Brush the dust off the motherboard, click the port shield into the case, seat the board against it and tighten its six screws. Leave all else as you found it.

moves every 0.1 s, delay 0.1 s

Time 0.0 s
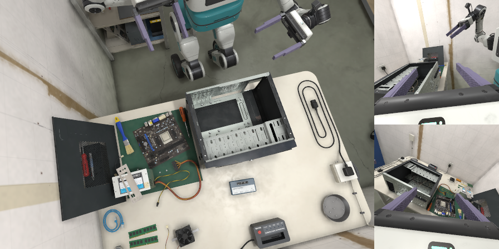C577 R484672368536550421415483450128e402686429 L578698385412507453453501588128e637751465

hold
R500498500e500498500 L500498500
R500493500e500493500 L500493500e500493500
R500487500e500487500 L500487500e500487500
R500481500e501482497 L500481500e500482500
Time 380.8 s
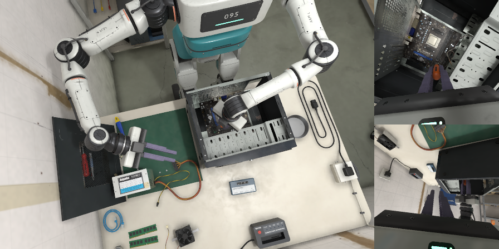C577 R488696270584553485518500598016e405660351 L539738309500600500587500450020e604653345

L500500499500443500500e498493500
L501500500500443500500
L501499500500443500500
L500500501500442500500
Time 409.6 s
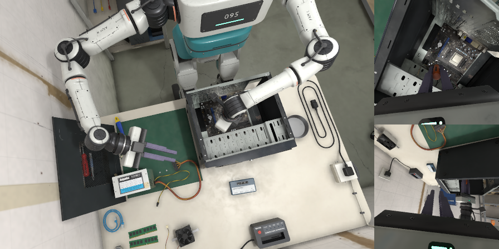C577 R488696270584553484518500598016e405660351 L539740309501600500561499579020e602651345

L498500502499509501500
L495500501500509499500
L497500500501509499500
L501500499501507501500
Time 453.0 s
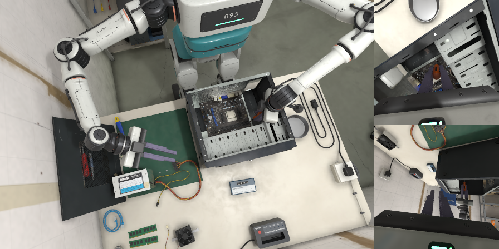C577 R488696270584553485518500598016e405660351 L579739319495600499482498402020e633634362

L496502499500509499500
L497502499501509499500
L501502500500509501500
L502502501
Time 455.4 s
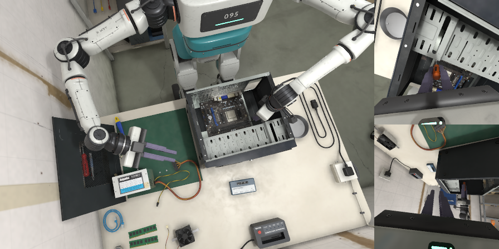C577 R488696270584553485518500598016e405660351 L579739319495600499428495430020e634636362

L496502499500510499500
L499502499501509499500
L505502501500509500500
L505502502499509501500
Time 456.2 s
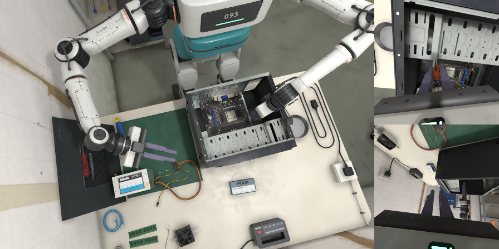C577 R488696270584553484518500598016e405660351 L579739320495600499414495450020e635637362

hold
L500502501500504500500
L500502501500508500500
L499502503500509500500
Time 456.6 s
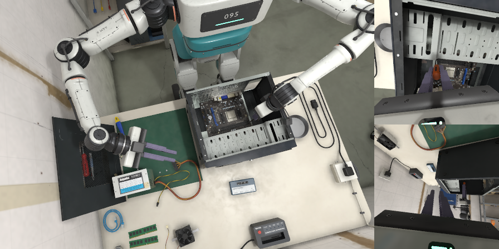C577 R488696270584553484518500598016e405660351 L579739320495600498412495453020e635637362

L498502504500509500500
L500502500501510500500
L502502496501510500500
L502502500500509500500
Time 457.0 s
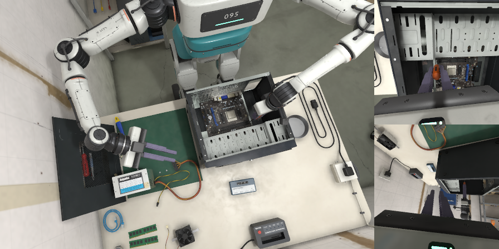C577 R488696270584553484518500598016e405660351 L579739320495600499406495467020e635638362

L501502506499509500500
L499502502499509499500
L498502496501509499500
L501502499501509500500
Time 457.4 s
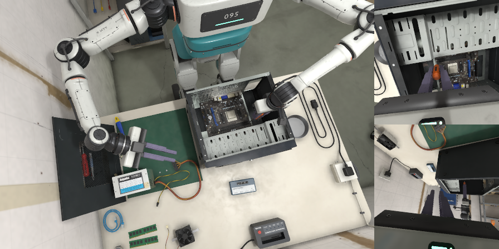C577 R488696270584553484518500598016e405660351 L579739320495600498402495480020e635638362

L504502504499509500500
L500502503499510500500
L496502498501510499500
L500501498501509499500
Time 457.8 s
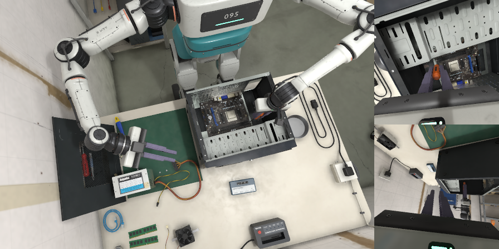C577 R488696270583553484518500598016e405660351 L579740320495600498400495494020e635639362

L505500501500509500500
L502500502499509501500
L496500502499509499500
L496500501500509498500e494496496
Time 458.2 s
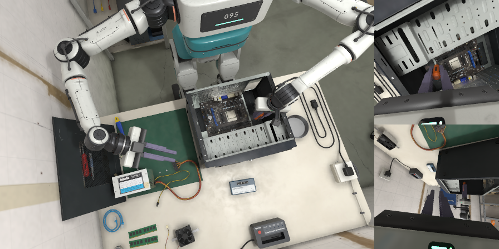C577 R488696270583553484518500598016e405660351 L579740320494600498400494508020e636640362

L500500499501508500500
R500500500 L502500499501505501500
hold
hold
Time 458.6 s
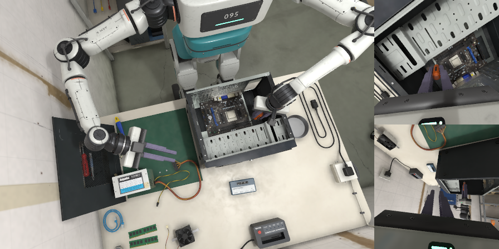C577 R488696270583553484518500598016e405660351 L579740320495600499402495518020e636639362

hold
L501501500499523500500
L501501500498546499500
L500501500497554499500
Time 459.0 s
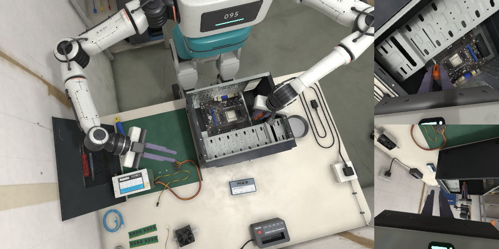C577 R488696270584553484518500598016e405659351 L579740320495600499409496541020e636641362

L501501500497554499500e501504500
L501501499498554499500
L501501499498550499500
L501501500498531500500
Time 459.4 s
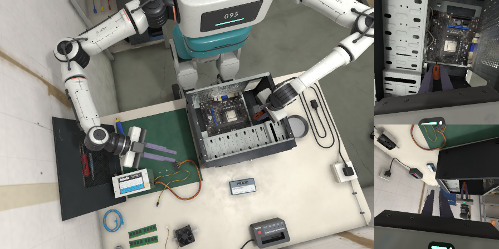C577 R488696270584553484518500598016e405660351 L579740319495600499467499594020e637643362

L500501500499511500500
L500501500500502499500
hold
L500501500500503500500
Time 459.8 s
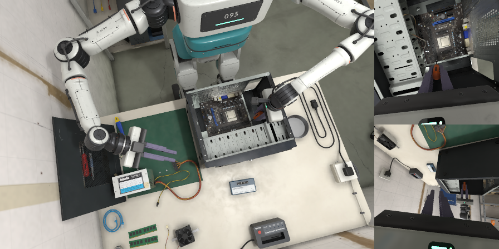C577 R488696270584553484518500598016e405660351 L579740320495600499485500599020e638643363

L500501500499517500500
L500501500498530499500e499501499
L500501500499522499500
L500501500500508500500
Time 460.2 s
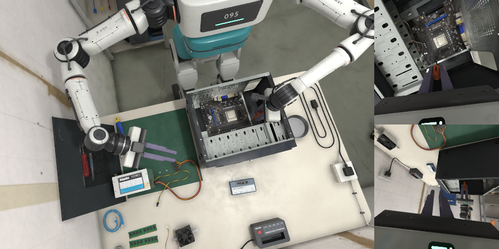C577 R488696270584553484518500598016e405659351 L579740320495600499514502599020e638644363

L500501500500501500500
hold
L500501500500502500500
L500501500499517500500
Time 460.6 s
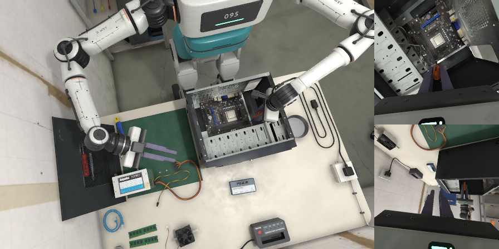C577 R488696270584553484518500598016e405659351 L579740320495600499517502598020e638644363

L500501500499530499500
L500501499499522499500
L500501500500508500500
hold
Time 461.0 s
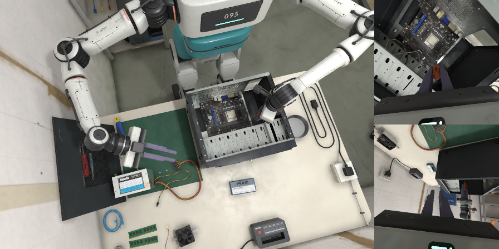C577 R488696270584553484518500598016e405659351 L579740319495600499546503589020e638645363

L500501500
L500501500500502500500
L500501500499517500500e498498499
L500501500498530499500
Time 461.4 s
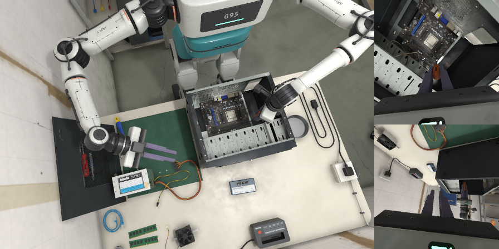C577 R488696270584553484518500598016e405660351 L579740319495600499550504586020e638644363

L500501500499522499500
L501501500500508500500
hold
L500501500
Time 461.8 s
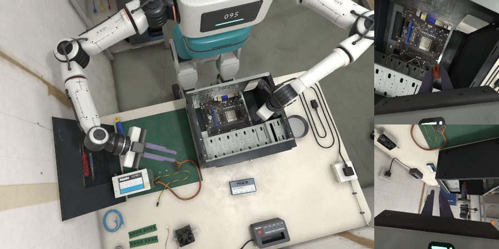C577 R488696270584553484518500598016e405660351 L579740319495600499571505570020e638645363

L500501500500502499500
L500501500499517500500
L500501500498530500500
L500501500499522500500
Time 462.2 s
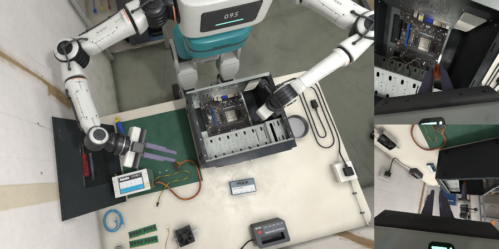C577 R488696270584553484518500598016e405660351 L579740319495600499582505556020e639645363

L500501500500508500500
hold
hold
L500501500499518500500
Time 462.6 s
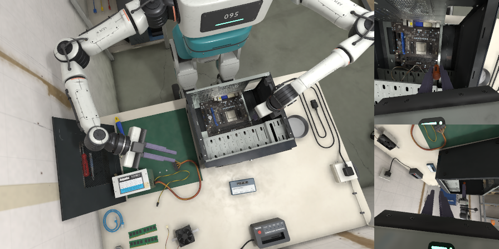C577 R488696270584553484518500598016e405660351 L579740319495600499589505545020e639646363

L500501500498532499500
L500501500499524500500
hold
L500501500499503500500
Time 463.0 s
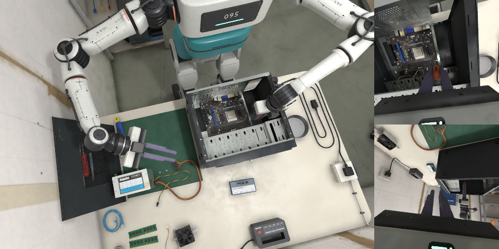C577 R488696270584553484518500598016e405660351 L579740319495600499598505517020e639647363

hold
hold
L501501500499509500500e501498501
L500501500499515500500
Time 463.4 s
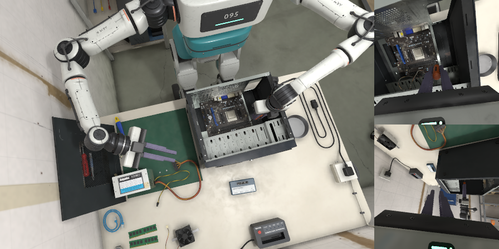C577 R488696270584553484518500598016e405660351 L579740319495600499599505515020e638646363

L500501500499512500500
hold
hold
L501501500500492501500
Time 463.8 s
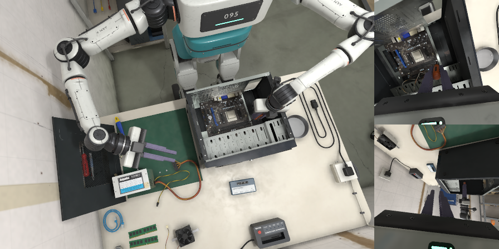C577 R488696270584553484518500598016e405659351 L579740319495600499600505504020e638646363

L501500500501482501500
L501499500501485500500
L500497500500491500500
L500496500500494500500
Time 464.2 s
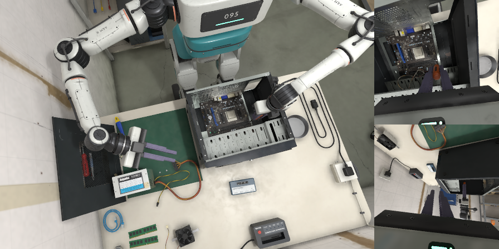C577 R488696270584553485518500598016e405659351 L579740319495600499597505522020e639646363

L500496500500495500500
L500497499
hold
hold
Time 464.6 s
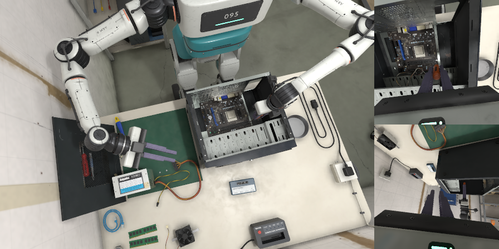C577 R488696270584553484518500598016e405659351 L579738319495600499596505527020e639645363

hold
L501490500501478500500e500490502
L501480500502457500500e499484503
L500477502503450501500e499482504
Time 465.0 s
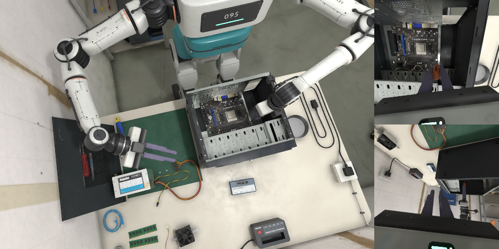C577 R488696270584553485518500598016e405660351 L579733319495600498577505564020e639642364

L499480505503449501500e501486505
L498487511504449500500e500488504
L495494518504449500500e498487503
L493497522504449499500
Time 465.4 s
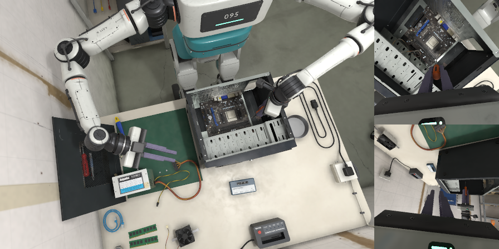C577 R488696270584553485518500598016e405660351 L578728324496600500519501598020e639635366

L493499523504449499500
L493500524504448499500
L492500524503448498500
L492500524503449498500e493485501
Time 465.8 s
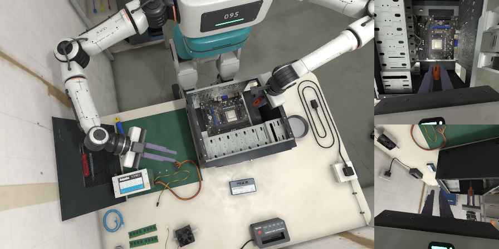C577 R488696270584553485518500598016e405660351 L574728336497600502436497577020e638631367

L492500523504449498500
L492500523504449498500
L493500523503449497500
L494501520502449497500
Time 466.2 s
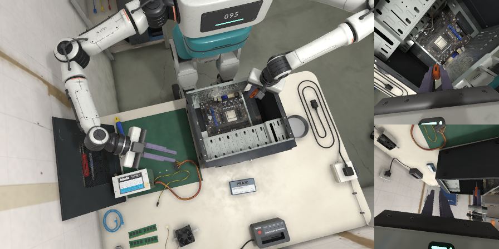C577 R488696270584553485518500598016e405660351 L572728344498600505402497520020e634625367

L495503516502448497500e488486499
L496506509502448497500
L498508504502449497500
L499510502501449497500
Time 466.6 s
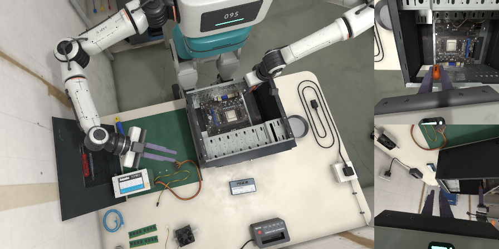C577 R488696270584553484518500598016e405659351 L570730349498600506417502445020e630621366

L500510500501449497500
L500510500501449497500e486491496
L500509500501452497500e485491496
L500509500500470498500
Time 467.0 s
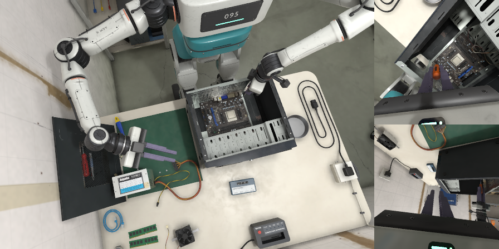C577 R488696270584553484518500598016e405659351 L570735349498600506478506403020e624618364

L500509501
L500506501500499500500
L500503500
hold
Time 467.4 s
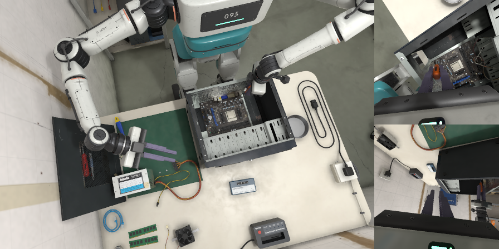C577 R488696270584553484518500598016e405659351 L570738349498600506487506401020e623618363

hold
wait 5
L500501500
L500503500
L500504500
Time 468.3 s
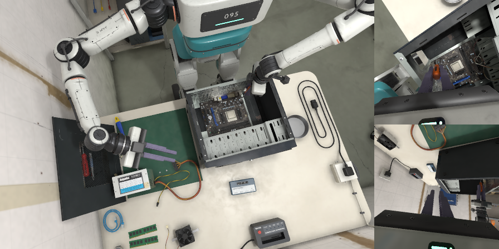C577 R488696270584553484518500598016e405659351 L570738349498600506486506401020e623619362

L500503500
hold
hold
L500502500500524501500
L500502500499548503500e516519499
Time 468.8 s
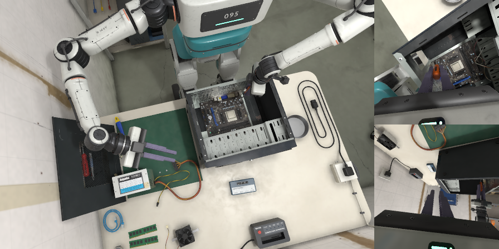C577 R488696270584553484518500598016e405659351 L570739349498600506482506402020e623620362

L500502501499556504500
L501502501499557504500
L500502500499557504500
L500502500499557503500
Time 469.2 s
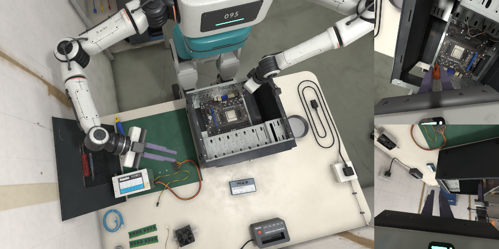C577 R488696270584553484518500598016e405659351 L570739350499600506414502448020e629626362

L501502500499557504500
L501502500499557504500
L501502500499557504500e505507501
L500502500499557503500
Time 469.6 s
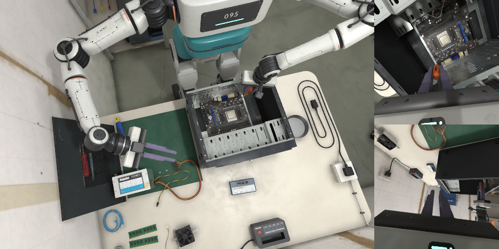C577 R488696270584553484518500598016e405660351 L570739349498600506405497531020e632630362

L500502500499557503500
L501502500499558503500e503506500
L501502500499557504500
L501502500499557503500
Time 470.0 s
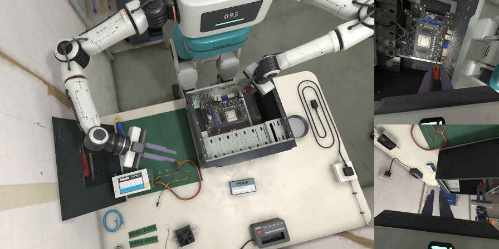C577 R488696270584553484518500598016e405660351 L570739349498600505462494592020e633633363

L500502500499557503500e501505499
L500502500499557503500
L500502500499557503500
L500502500499557503500e501504499
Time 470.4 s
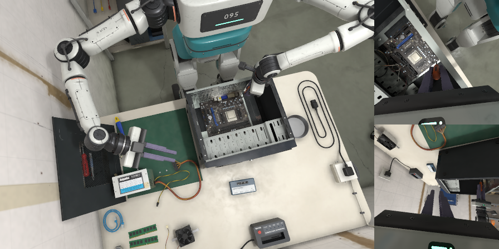C577 R488696270584553484518500598016e405660351 L570739349498600505545496589020e635635363

L500502499499557503500
L500502499499557503500
L501502500499557503500e502504500
L501502500499557504500
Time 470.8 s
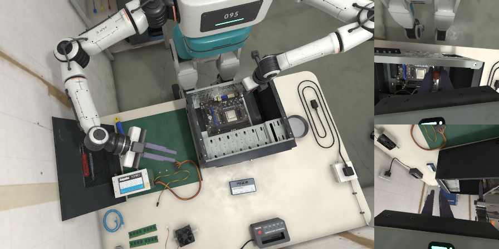C577 R488696270584553484518500598016e405659351 L570739349498600506597500524020e635636362

L500502500499558503500
L500502500499558503500e499503499
L500502500499557503500
L500502500499553503500
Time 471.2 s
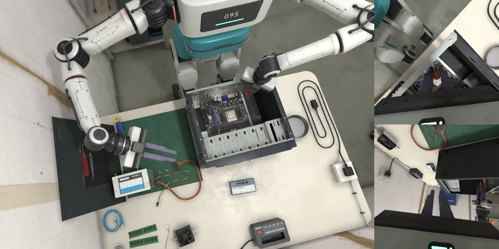C577 R488696270584553484518500598016e405660351 L570739349498600506581505442020e636638363

L500502500499533502500
L500502500500512501500
hold
hold
